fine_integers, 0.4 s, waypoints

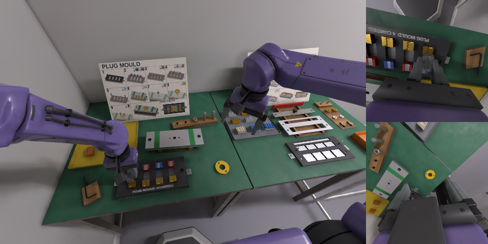R 419 -255 221, 0 0 -100, -65 -76 0, 94. L 375 141 68, -9 0 -100, 1 100 0, 26. Base. Camera 127 -14 596, 66 -11 -74, -17 -99 0
41932,-25514,22057,-29486,10805,-64,9400,37451,14097,6811,-157,-30469,63,2557,0,0,0

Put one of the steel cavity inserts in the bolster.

41984,-25467,22065,-29539,10789,45,9400,37959,14129,6499,-193,-30477,-38,40,3,-2,-2
